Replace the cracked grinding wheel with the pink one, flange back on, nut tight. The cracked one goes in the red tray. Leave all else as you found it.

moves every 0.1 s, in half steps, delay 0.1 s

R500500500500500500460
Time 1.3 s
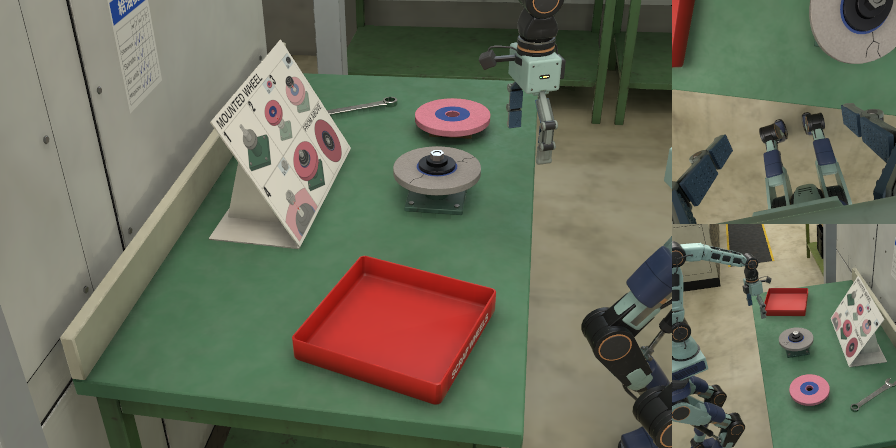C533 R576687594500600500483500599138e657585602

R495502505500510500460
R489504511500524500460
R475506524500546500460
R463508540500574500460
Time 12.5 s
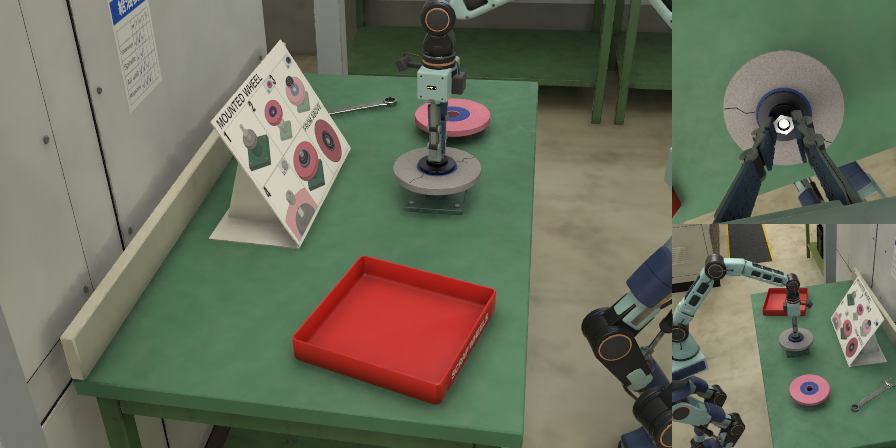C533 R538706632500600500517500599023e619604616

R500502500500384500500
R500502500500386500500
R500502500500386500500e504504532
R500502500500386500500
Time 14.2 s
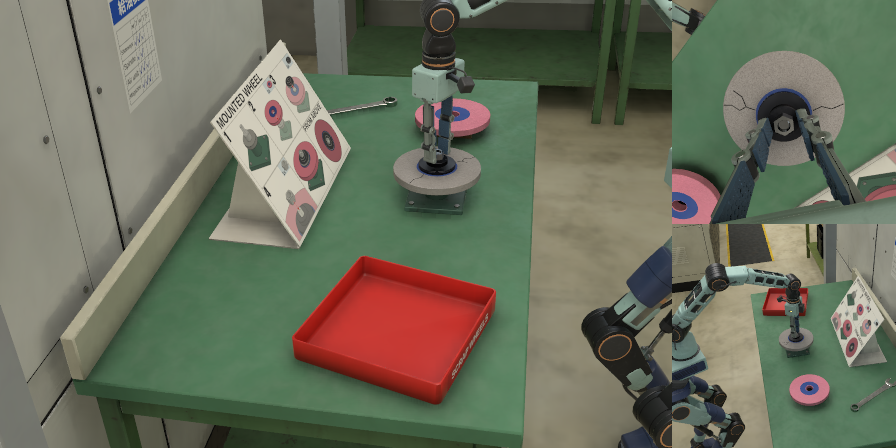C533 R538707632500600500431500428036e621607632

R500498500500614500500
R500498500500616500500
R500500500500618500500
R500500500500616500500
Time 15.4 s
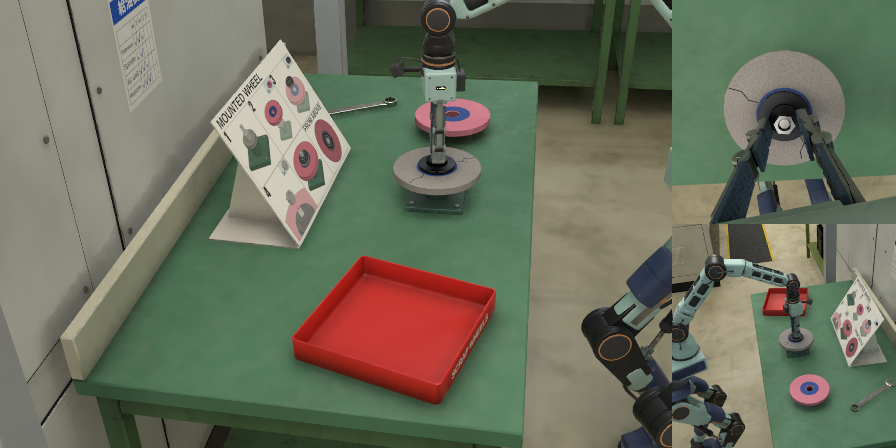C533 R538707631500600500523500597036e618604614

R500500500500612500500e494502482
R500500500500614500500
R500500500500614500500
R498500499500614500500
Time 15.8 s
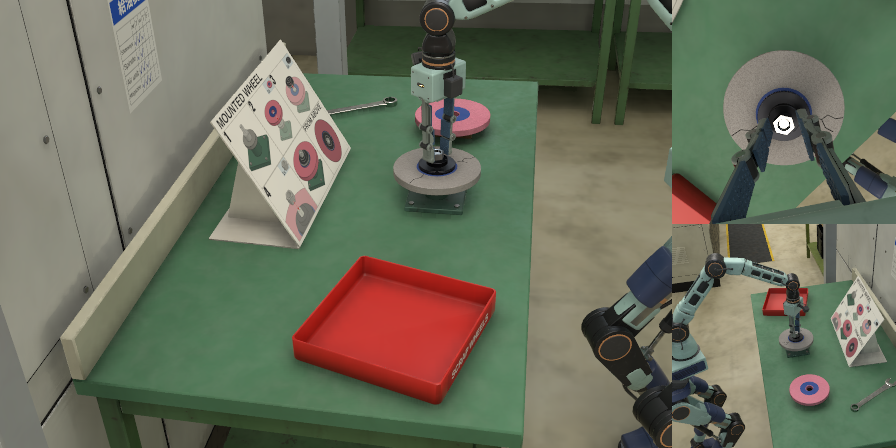C533 R538706632500600500584500554036e618605611

R500500500500614500500
R500500500500612500500
R500500500500614500500
R500500500500612500500
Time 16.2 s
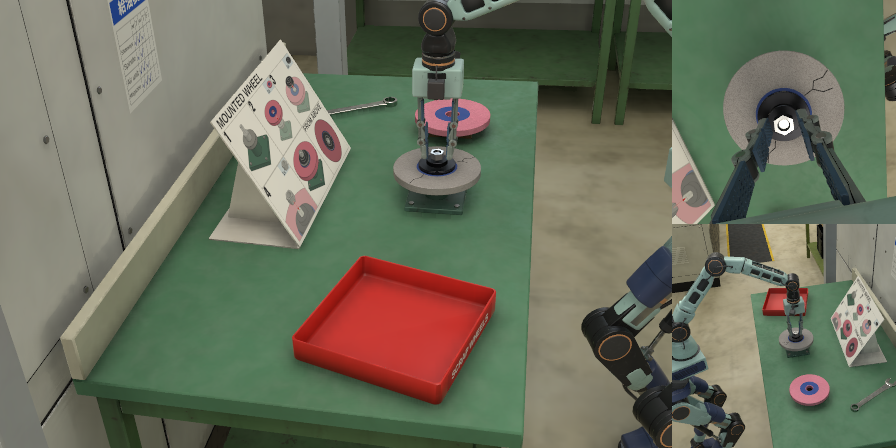C533 R538706632500600500592500461036e616606604

R500500500500616500500
R500500500500606500463
R500500500500566500500
R500500500500522500500
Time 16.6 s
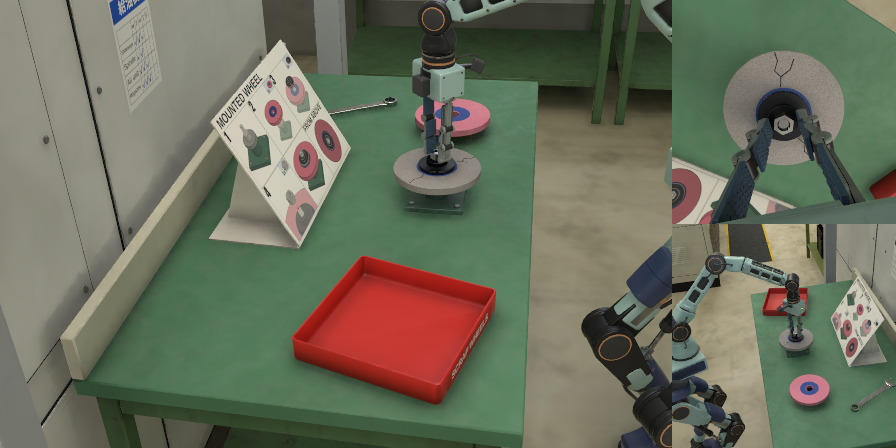C533 R538706632500600500535500407032e614607599

R500500500
hold
hold
R500500500500452500500
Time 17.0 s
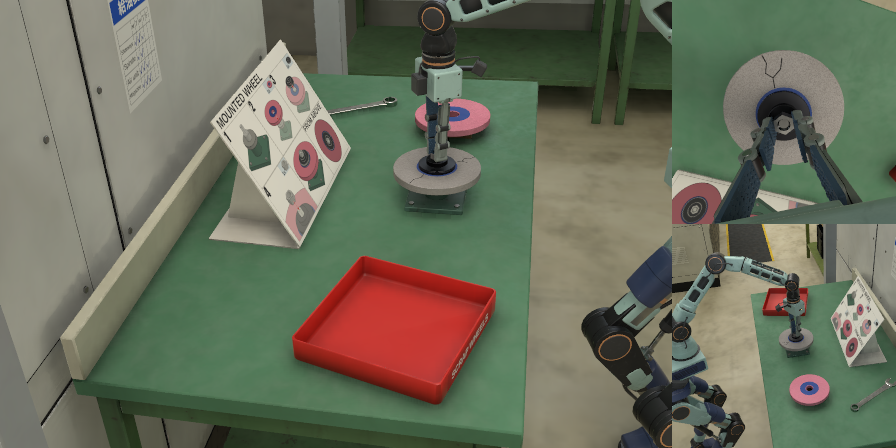C533 R538706632500600500532500405023e614607599

R500500500500402500500
R500500500500384500500
R500500500500386500500
R500500500500384500500
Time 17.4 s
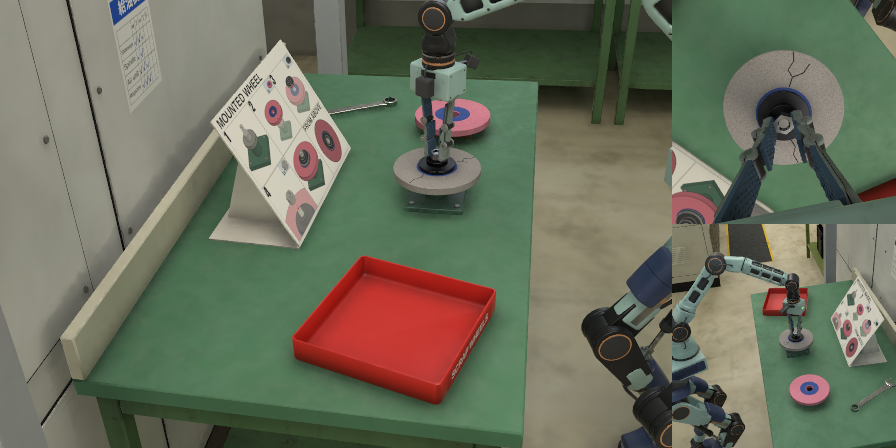C533 R538706632500600500585500448023e616606604

R500500500500388500500
R500500500500388500500
R500500500500384500500
R500500500500386500500
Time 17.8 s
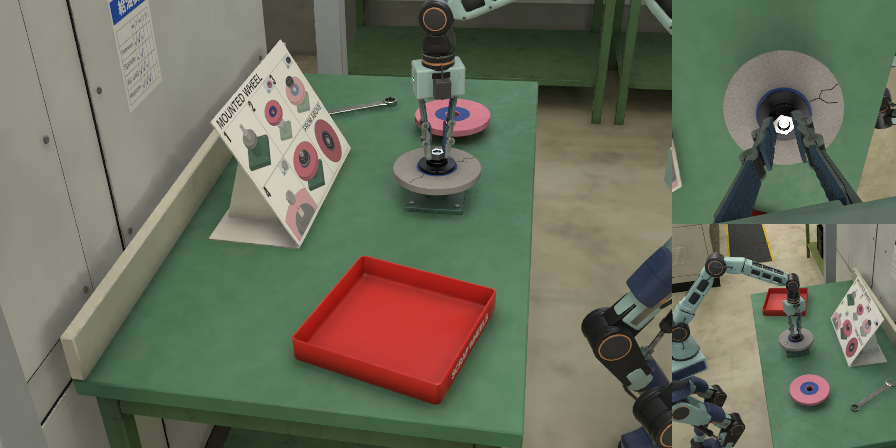C533 R538706631500600500595500531023e617605610

R500500500500388500500
R500500500500384500500
R500500500500386500500
R500500500500386500500
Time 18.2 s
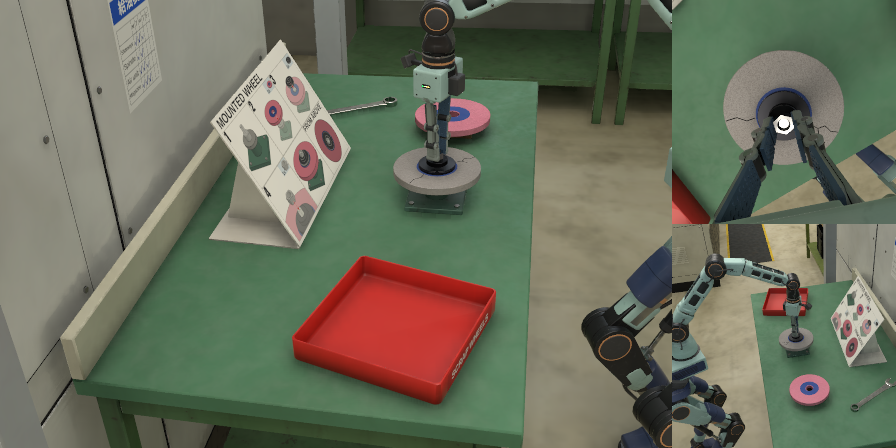C533 R538706632500600500537500593023e619604615

R500500500500386500500
R500500500500386500500
R498500499500384500500
R500500500500384500500
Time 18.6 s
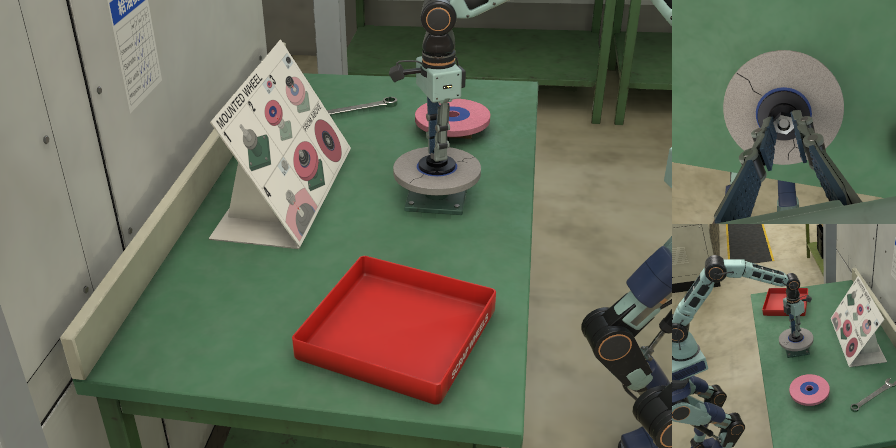C533 R538706632500600500454500589023e620605620

R500500500500384500500
R500502500500386500500
R501502498500388500500e505508535
R501502498500386500500
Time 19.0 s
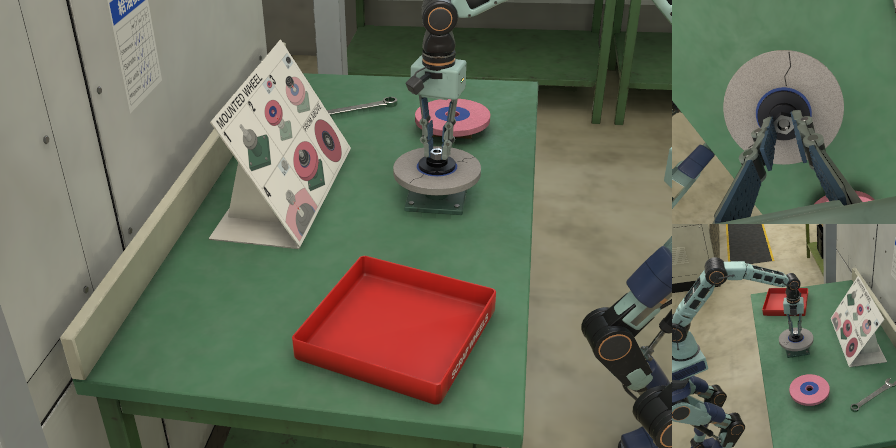C533 R538706632500600500402500521023e621606627

R501502498498386499500
R501502498499386498500
R501502498500392500513
R501502498500432500500
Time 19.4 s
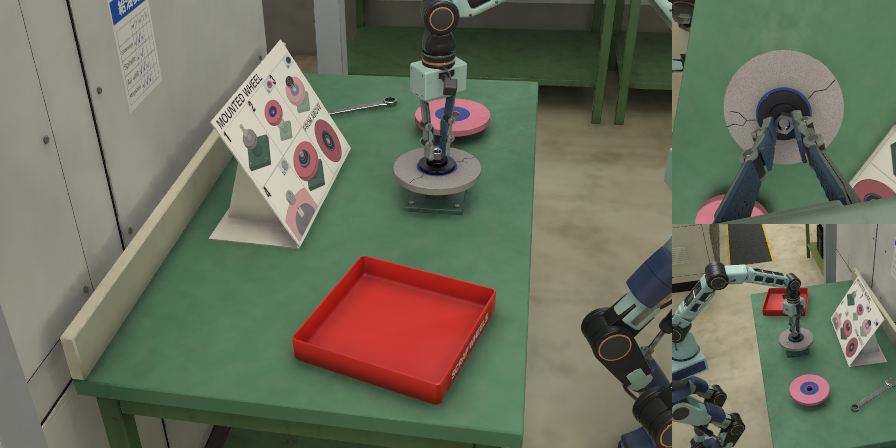C533 R538706632500600500415500448023e621607632

hold
hold
hold
hold
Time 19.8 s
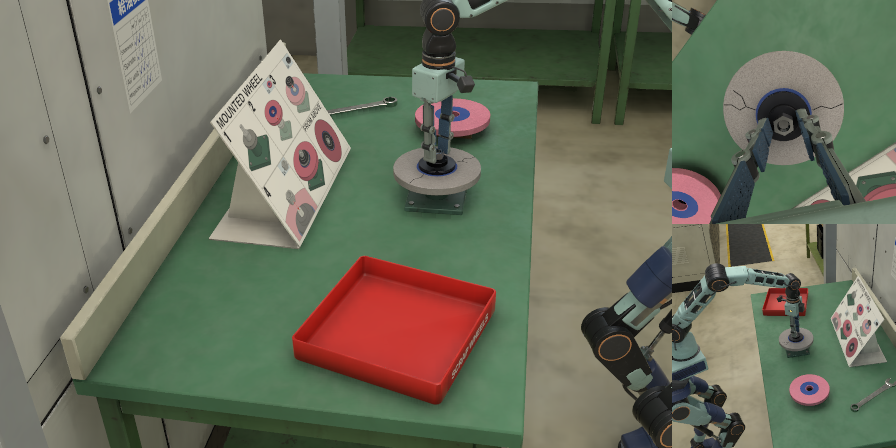C533 R538706631500600500434500425036e622608634

R500500500500548500500
R500500500500596500500
R500498500500612500500
R499498502500614500500
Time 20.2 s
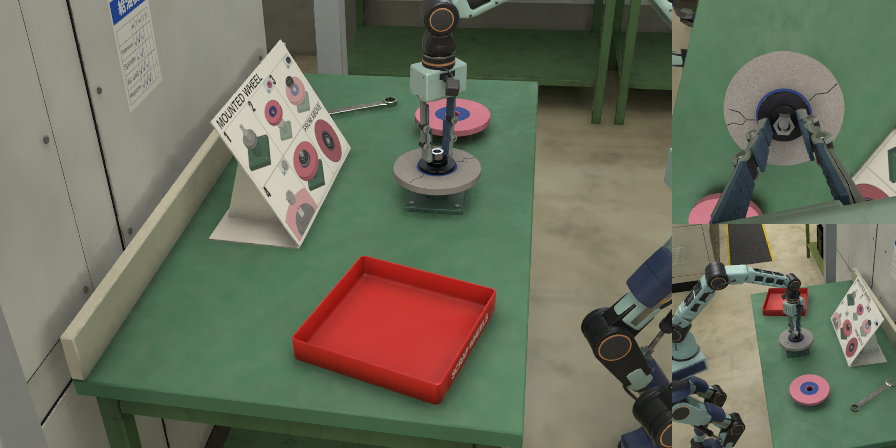C533 R538706631500600500404500474036e621606629

R500500500500614500500
R500500500500614500500
R502500501500612500500
R500500500500612500500
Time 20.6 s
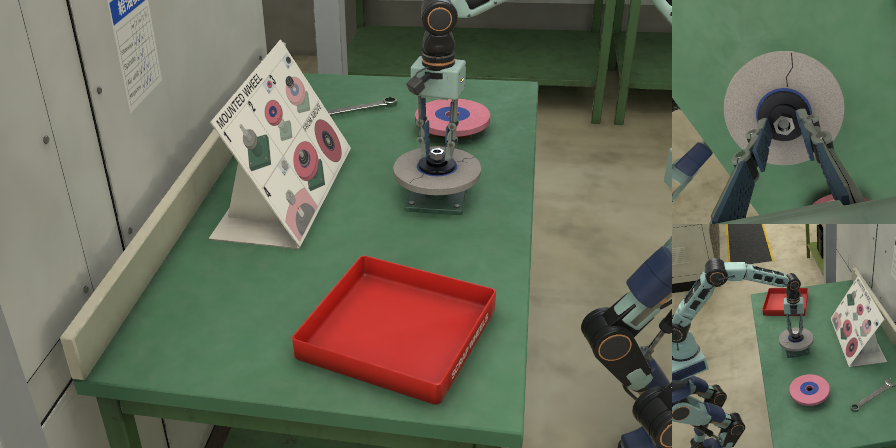C533 R538706632500600500418500557036e620605624

R501500498500614500500
R500500500500614500500
R500500500500616500500
R498500499500612500500
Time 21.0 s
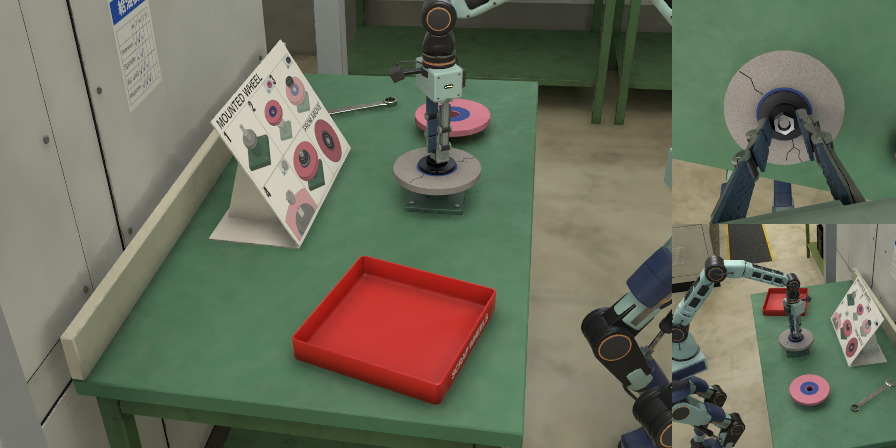C533 R538706632500600500491500600036e619605618

R500500500500612500500
R500500500500614500500
R500500500500614500500
R500500500500614500500
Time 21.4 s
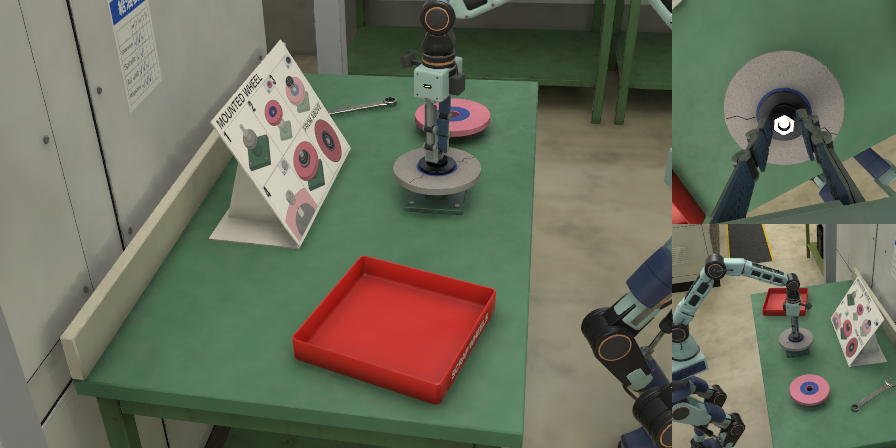C533 R538706631500600500562500579036e618605613

R500500500500614500500
R500500500500614500500
R500500500500612500500
R500500500500612500500
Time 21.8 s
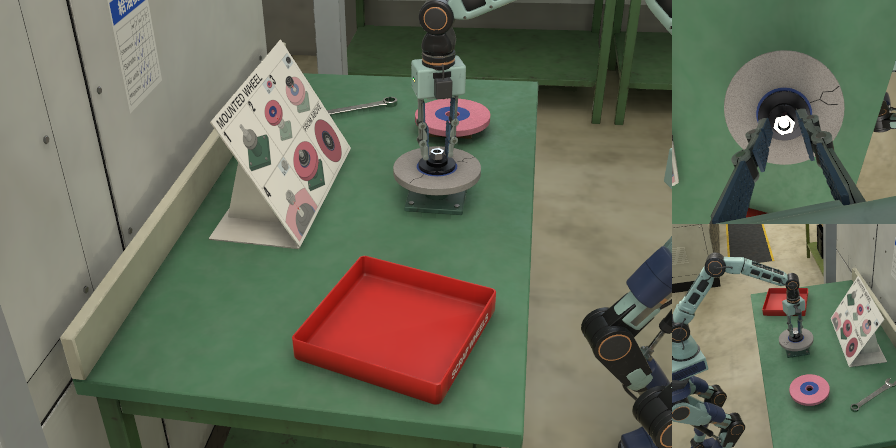C533 R538706632500600500600500492036e617605606

R500500500500614500500
R500500500500614500500
R500500500500614500500
R500500500500606500463
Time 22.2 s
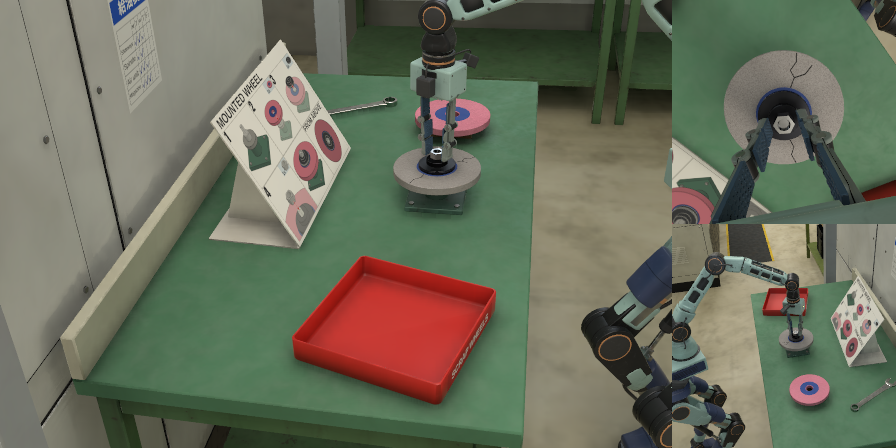C533 R538706632500600500558500419036e615607601

R500500500500566500500
R500500500500524500500
hold
hold
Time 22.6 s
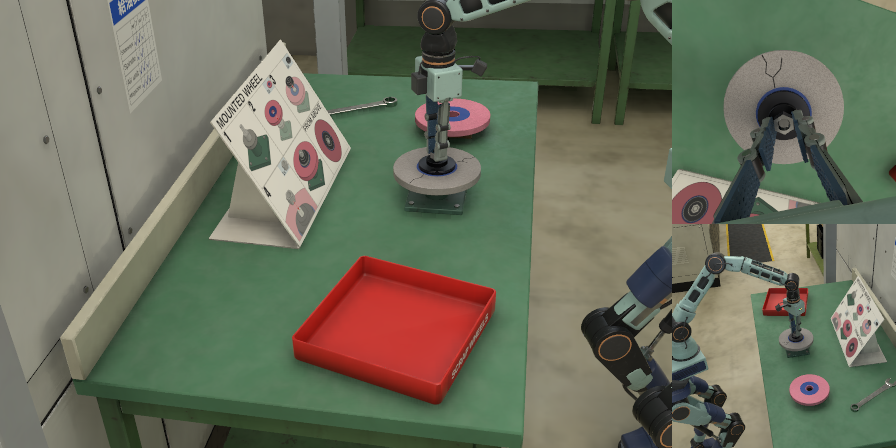C533 R538706632500600500531500405025e615608598

hold
hold
hold
R500500500500452500500
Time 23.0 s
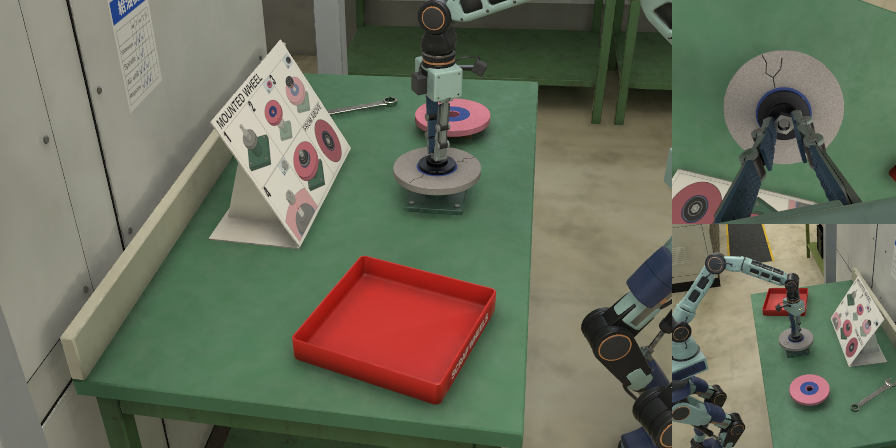C533 R538706632500600500532500405023e615608598

R502500501500402500500
R502500501500386500500
R500500500501388498500
R500500500500386500500
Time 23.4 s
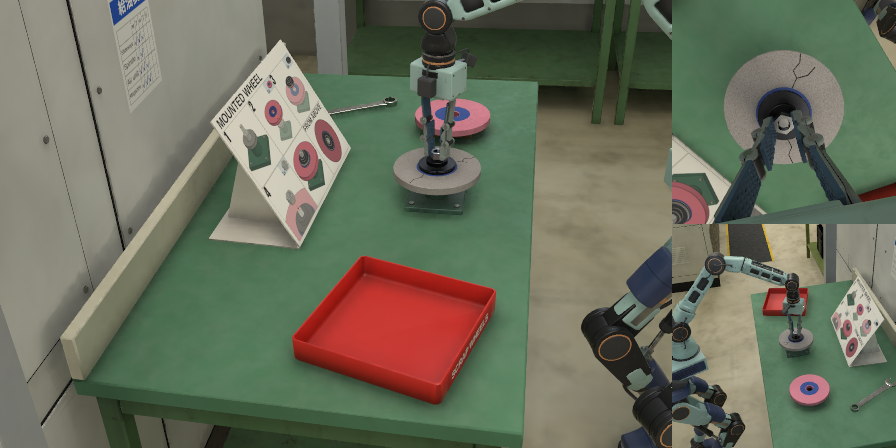C533 R538706631500600500590500457023e616606604

R500500500500386500500
R500500500500386500500
R500500500500386500500
R500500500500386500500
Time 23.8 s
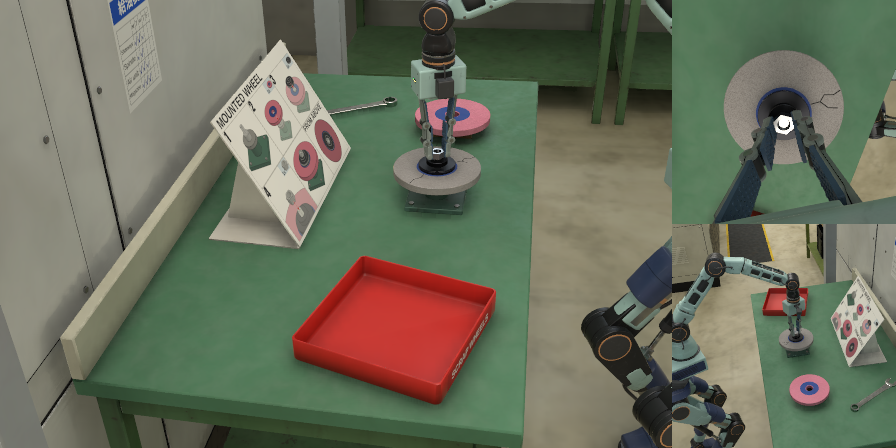C533 R538706631500600500595500531023e617605608

R500500500500386500500
R500500500500386500500
R500500500500386500500
R500500500500384500500
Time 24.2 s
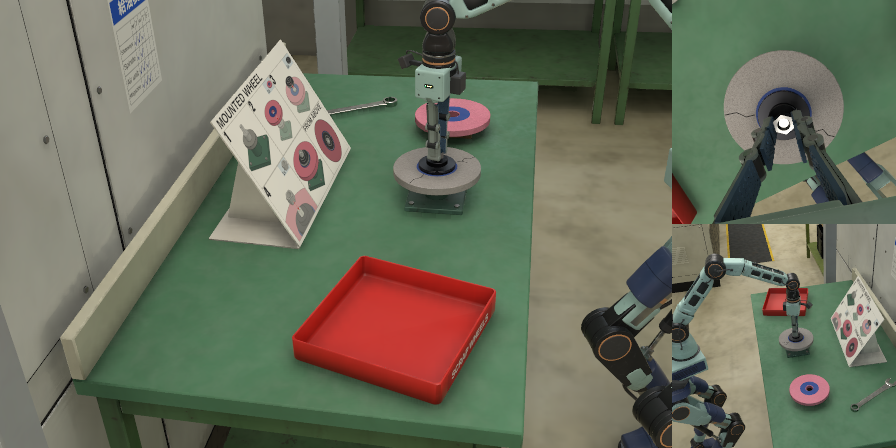C533 R538706632500600500527500596023e619604615

R498500499500386500500e504500532
R498500499500388500500
R498502499500386500500
R498502499500386500500
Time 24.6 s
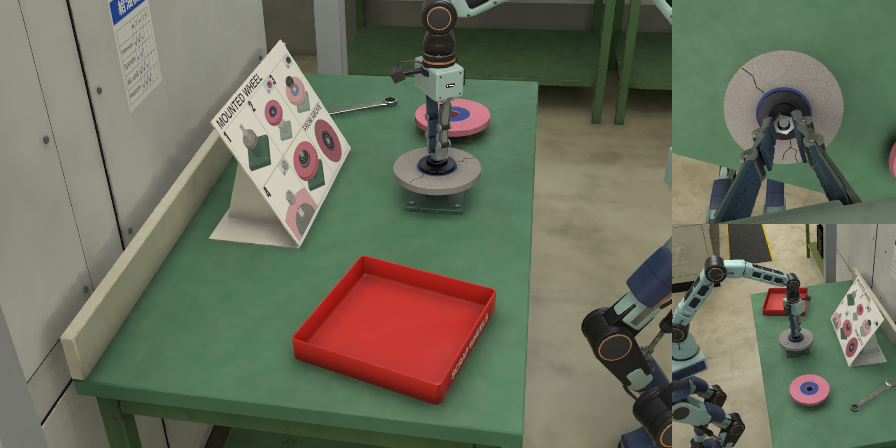C533 R538706632500600500444500583023e620605621

R498502499500386500500
R501502498500386500500
R501502498500384500500
R501502498500386500500
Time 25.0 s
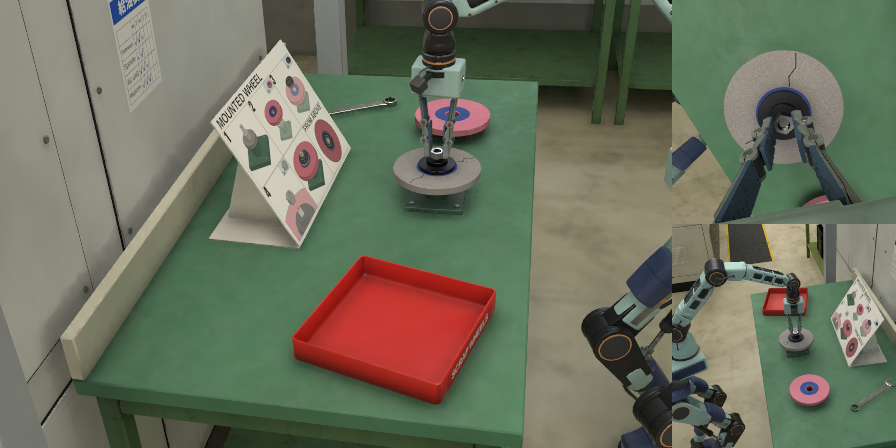C533 R538706632500600500402500521023e621605625

R501502498500386500500
R501502498500386500500
R501502498501392498513
R501502498501432498500
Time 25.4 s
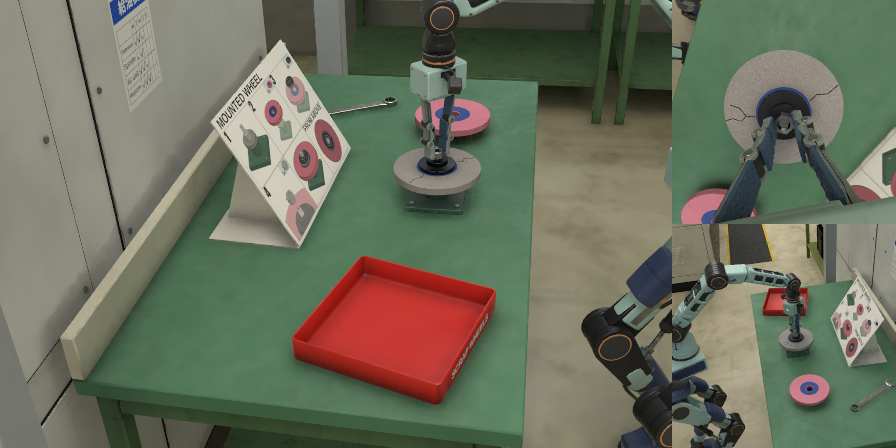C533 R538706632500600501427500432024e621607632

R502502499498478499500
hold
hold
hold
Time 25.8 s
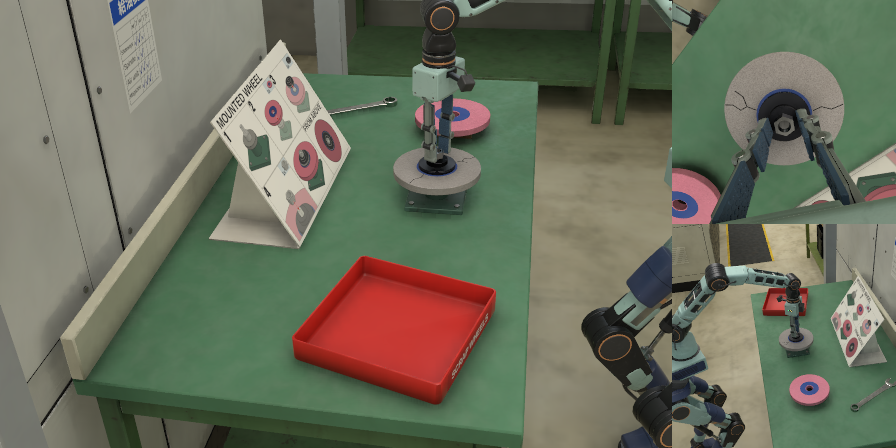C533 R538706631500600500434500425036e622607633

R499500502500550500500
R499500502500598500500
R499498498500614500500
R499498498500614500500
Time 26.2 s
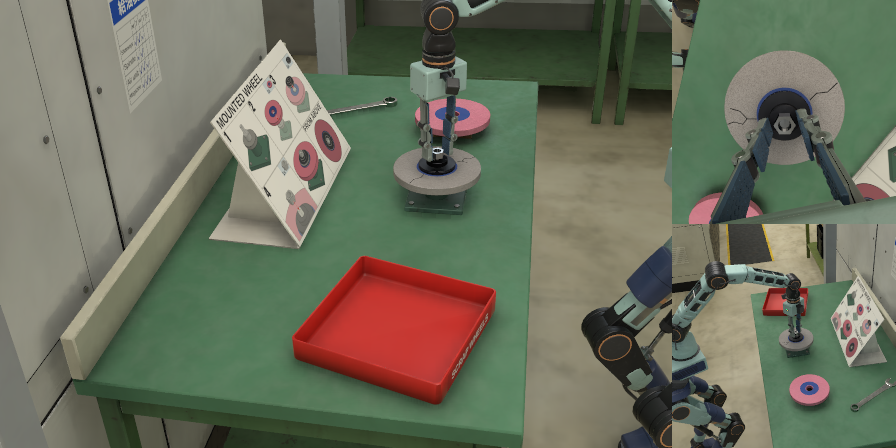C533 R538706631500600500404500474036e621606629

R500500500500614500500
R500500500500614500500
R500500500500614500500
R500500500500614500500
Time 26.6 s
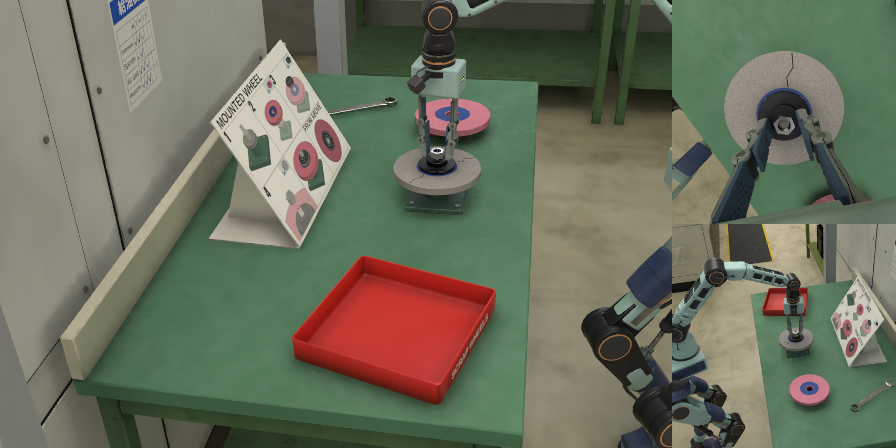C533 R538706631500600500417500556036e620605623

R500500500501614498500
R500500500501614498500
R500500500500614500500
R500500500500614500500
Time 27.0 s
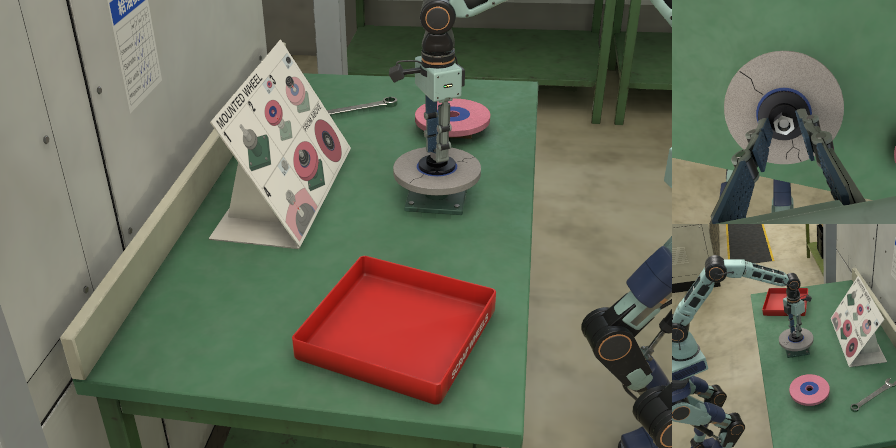C533 R538706632500600500491500600036e619604617

R500500500500612500500
R500500500500614500500
R500500500500614500500
R501500498500614500500e496502482
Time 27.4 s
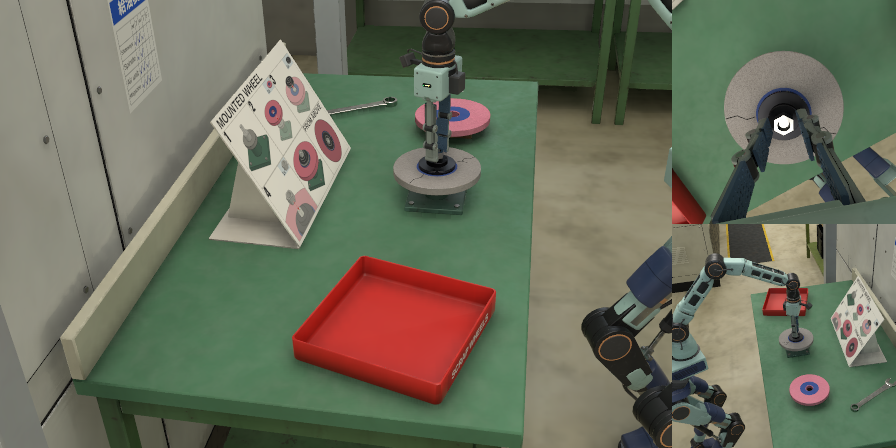C533 R538706632500600500570500572036e618605612

R501500498500616500500
R500500500500614500500
R500500500500614500500
R500500500500614500500
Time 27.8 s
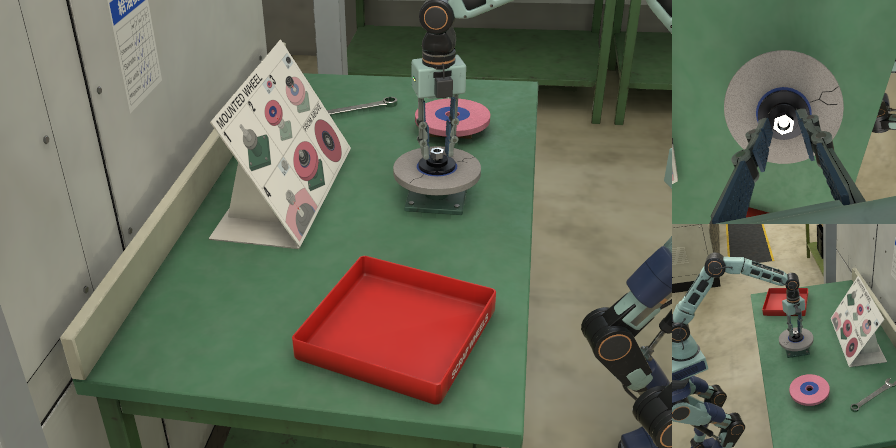C533 R538706631500600500600500502036e617605608

R500500500500612500500
R500500500500616500500
R500500500500614500500
R500500500500604500463
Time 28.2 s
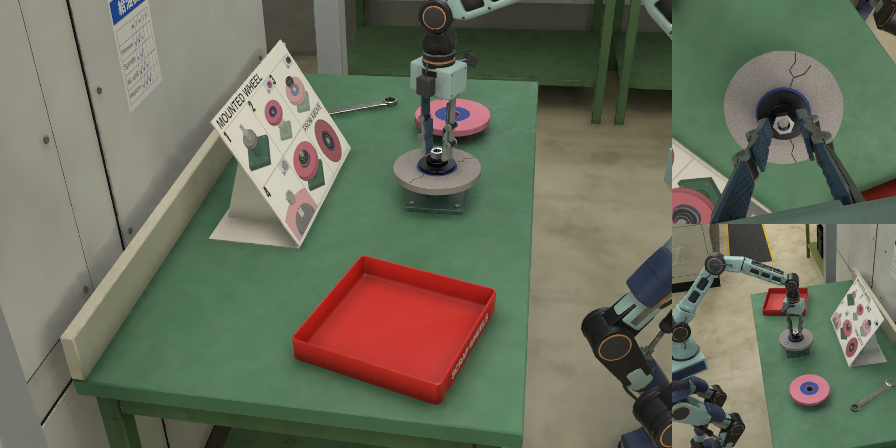C533 R538706632500600500558500419036e615607601

R498500499500566500500
hold
R500500500
hold
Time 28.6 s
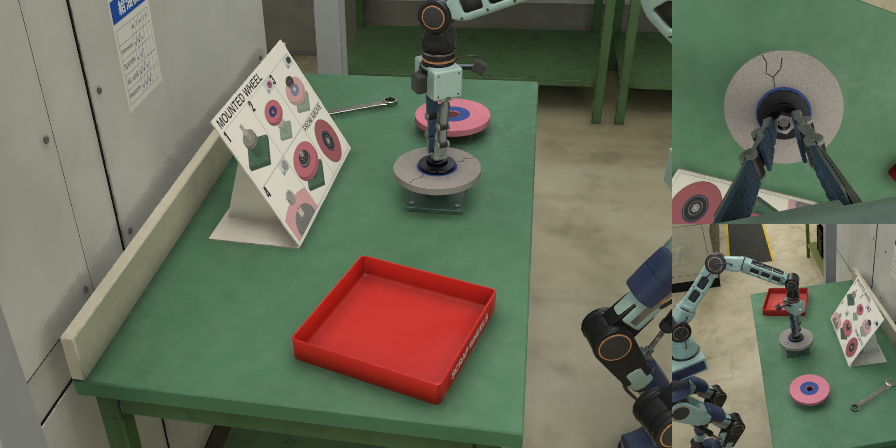C533 R538706632500600500532500405023e615607599

hold
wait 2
R502500501500454500500
R502500501500406500500
R502500501500388500500
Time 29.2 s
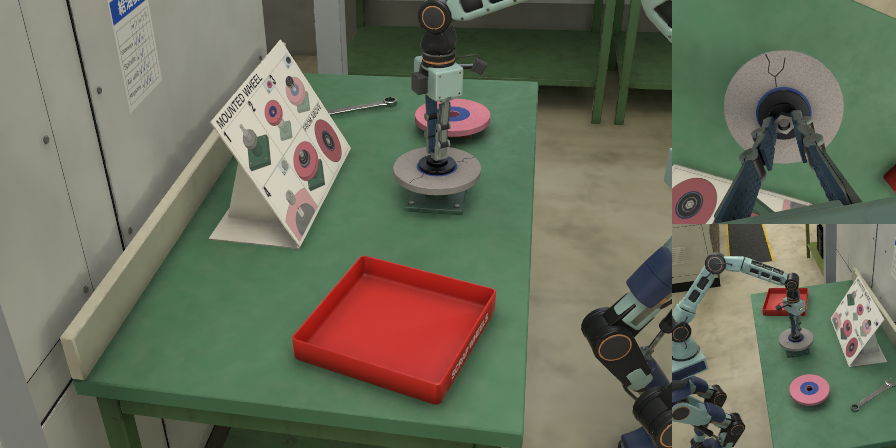C533 R538706632500600500554500416023e615606601

R502500501501386498500
R502500501500388500500
R500500500500388500500
R500500500500390500500
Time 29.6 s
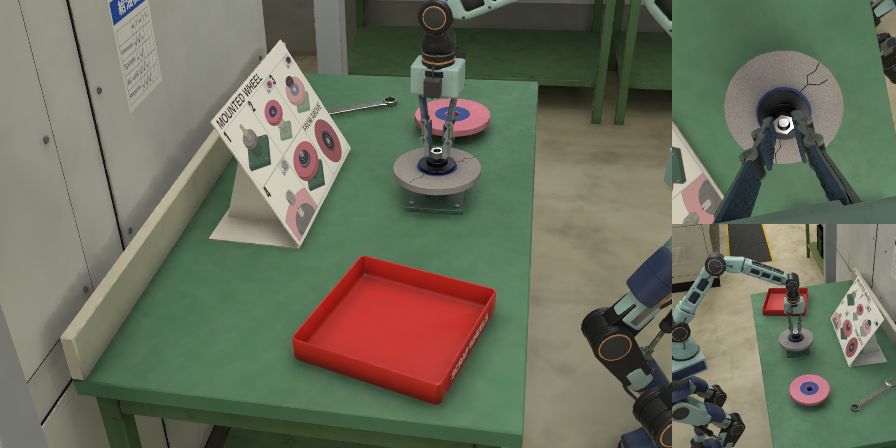C533 R538706631500600500597500475023e617605606

R500500500500390500500
R499500502500390500500
R499500502500386500500
R499502502500388500500
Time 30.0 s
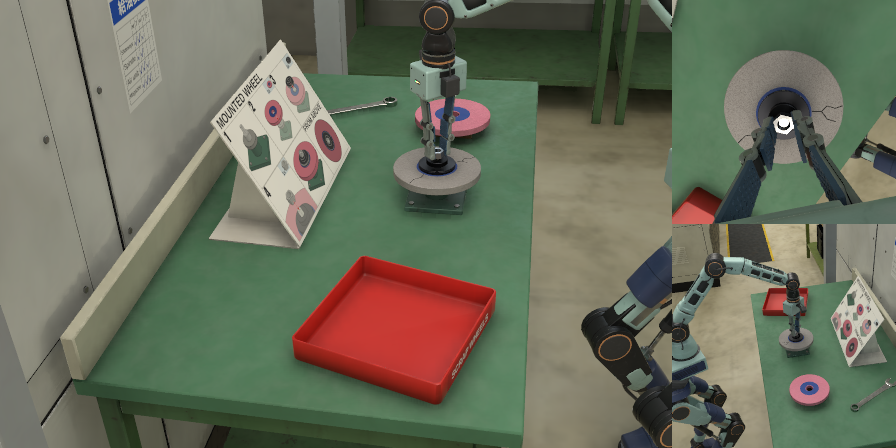C533 R538706631500600500583500556023e618605611

R500502500500388500500
R498502499500386500500
R498502499500388500500
R498502499500388500500
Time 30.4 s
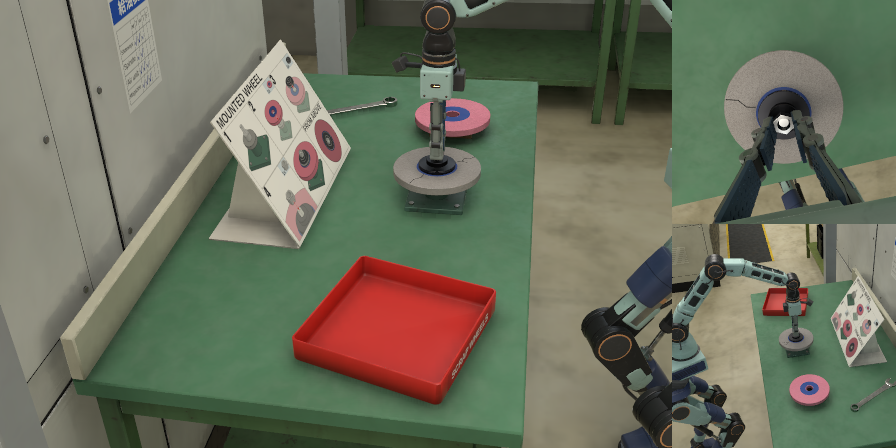C533 R538705632500600500501500600023e619604618

R498502499500388500500
R498502499500390500500
R498502499500390500500
R499502498500390500500
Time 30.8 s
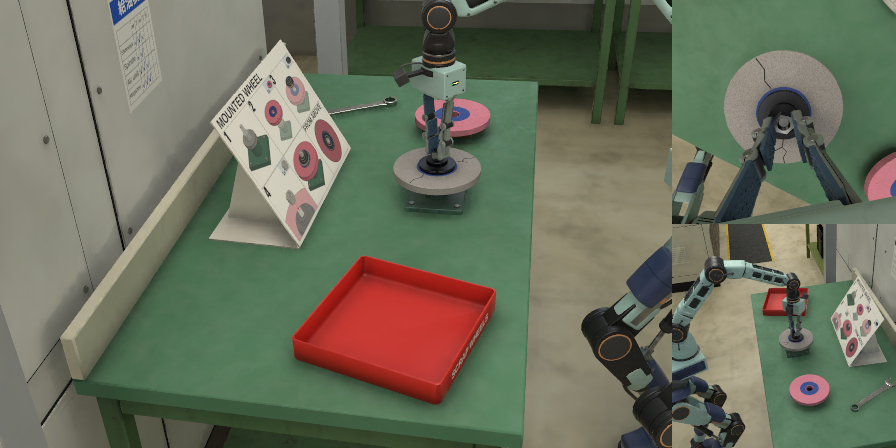C533 R538705632500600500425500566023e620605623

R501502498500388500500
R501502498500386500500
R501502498500388500500
R501502498500388500500
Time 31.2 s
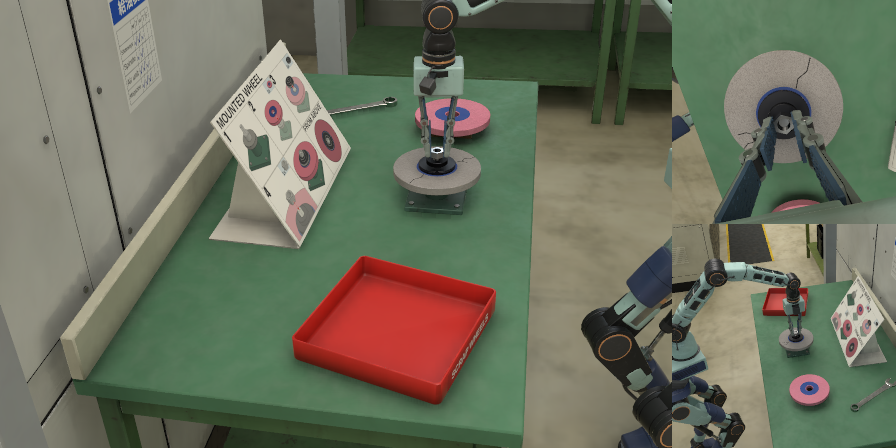C533 R538705632500600500401500487023e621606628

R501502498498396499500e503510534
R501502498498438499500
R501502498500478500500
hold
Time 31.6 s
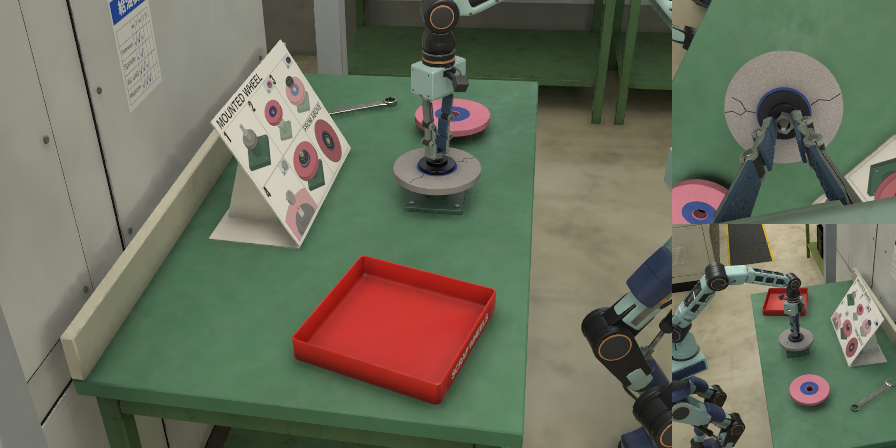C533 R538705632499600500426500433023e622607633

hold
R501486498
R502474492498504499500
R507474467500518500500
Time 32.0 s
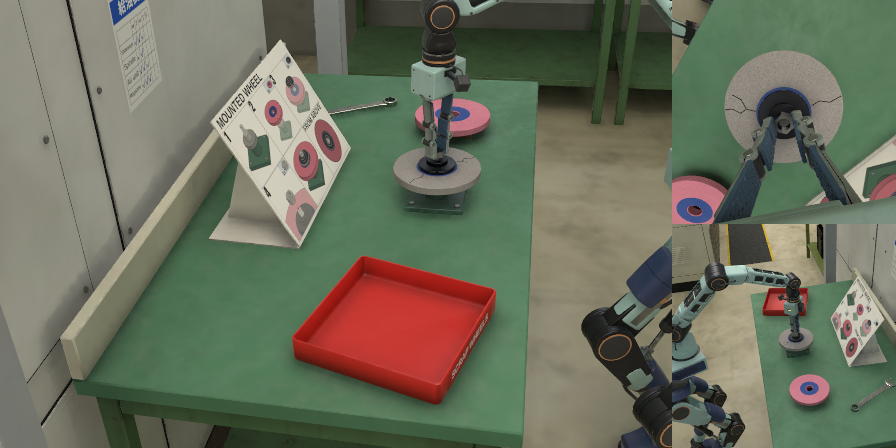C533 R538703631499600500426500433023e623606632

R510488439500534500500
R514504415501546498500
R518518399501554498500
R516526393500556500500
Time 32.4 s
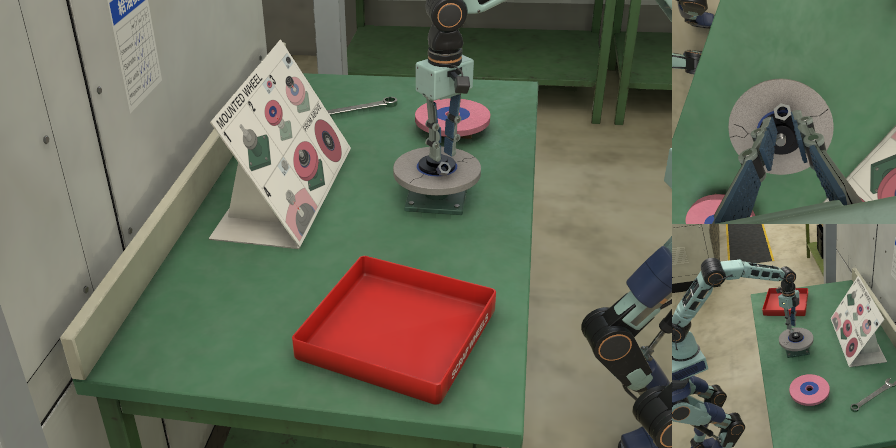C533 R541702616500600500410500456020e624602623

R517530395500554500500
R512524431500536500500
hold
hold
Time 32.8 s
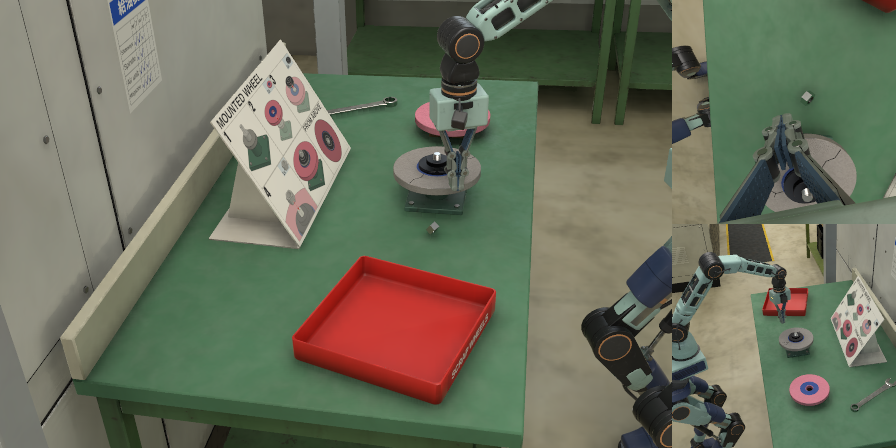C533 R544708598500600501401500487000e623601615

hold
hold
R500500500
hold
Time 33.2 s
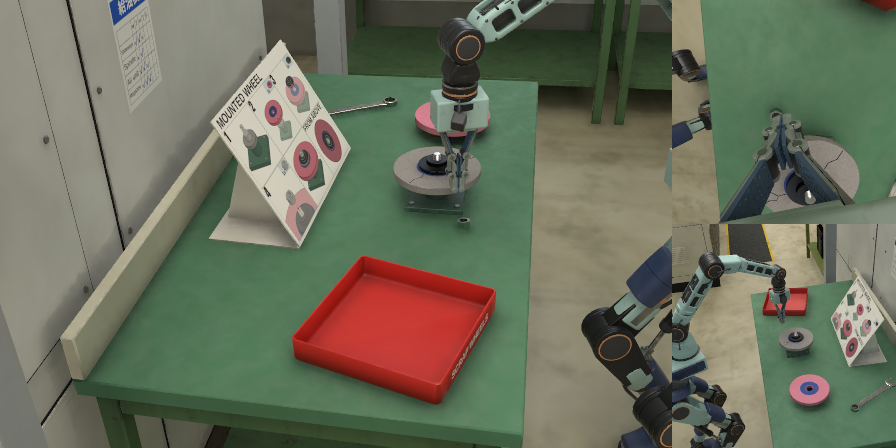C533 R544708598500600500401500487000e623601616

R500498500500500500540
R500482500500500500540
R499464504500502500540
R497460526500520500540
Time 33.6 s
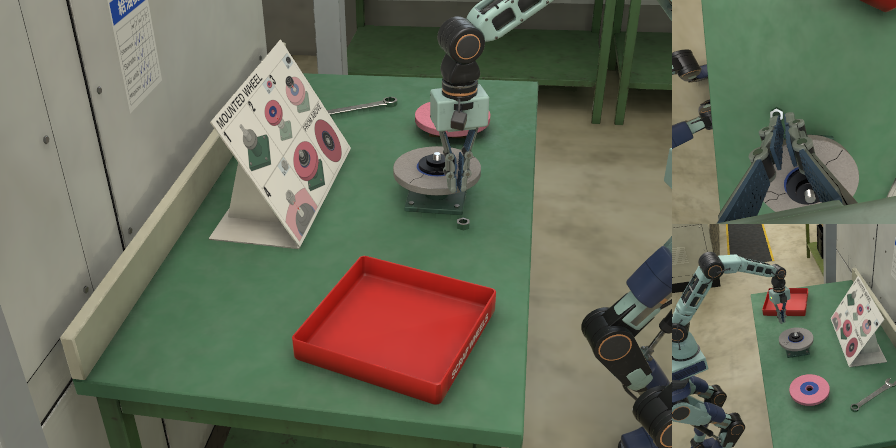C533 R544705599500600500401500487018e624600615

R492468554498544499532
R484482585498566499500
R481496605500582500500
R482510607500584500500
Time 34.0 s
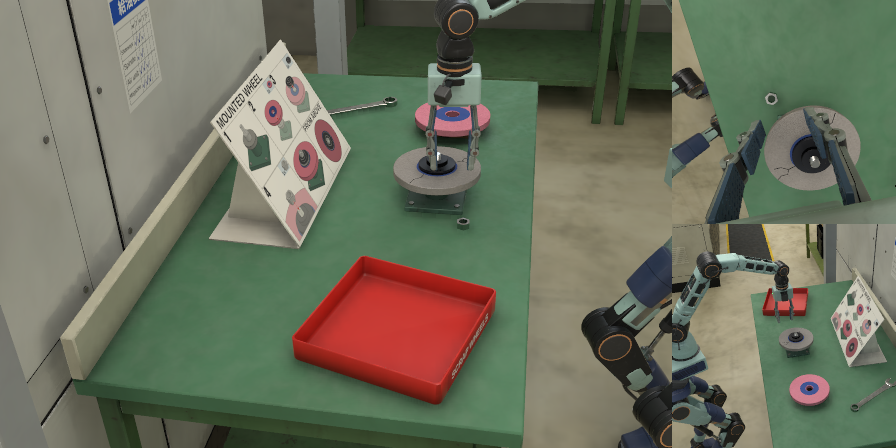C533 R542699613500600500403500526057e624601619

R484518601500578500500
R488534567502552501500
R495546534502526501500
R498540508
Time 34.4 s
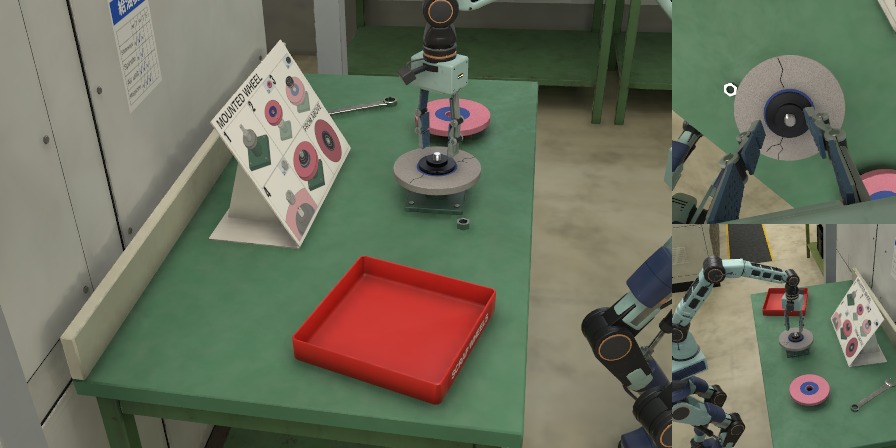C533 R538705631500600500427500568057e620605622

R499526502502502501460
R500512500502500501460
R500502500500498500460
R500500500500500500460
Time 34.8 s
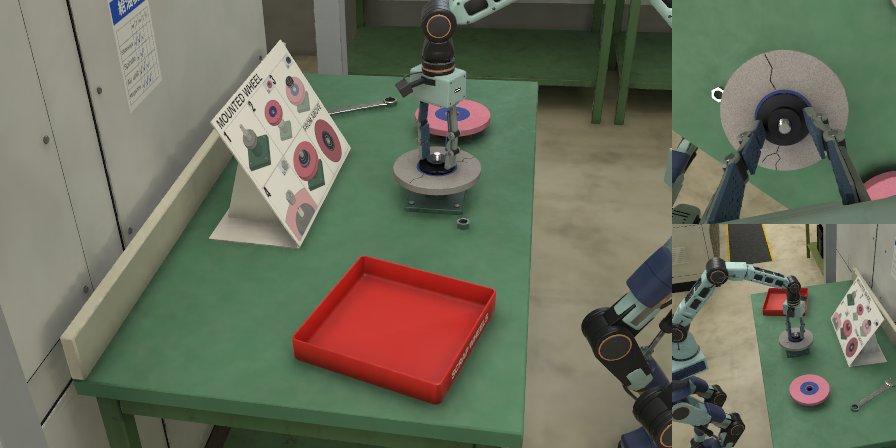C533 R538710631500600500428500570046e619606623

R500500500500500500490
R500500500500500500490
R500500500500500500490
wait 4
R500476500
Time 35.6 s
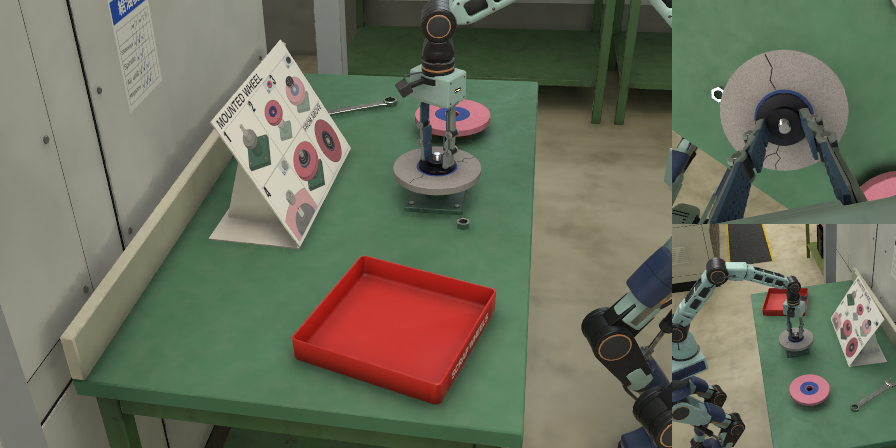C533 R538710631500600500428500570043e619606623

R499452498
R495436488499506502500
R489440472500516500500
R473466439500534500500
